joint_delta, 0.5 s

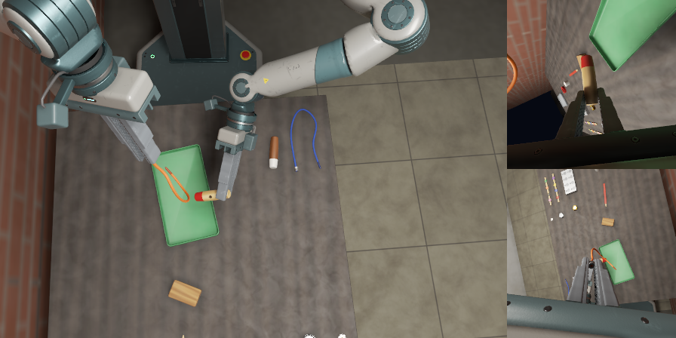R joints 123 4 -83 52 -75 97 -107, 702 40 1350, 29 19 -94, -30 -91 -28, 10. L joints 102 40 -124 126 16 -60 2, 680 139 953, 80 -23 -55, -46 33 -82, 24. Torso joints 685. Camera 913 190 2003, -27 2 -96, 2 100 1

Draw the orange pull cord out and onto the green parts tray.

R444538445675440442383490 L552557491518665570485497
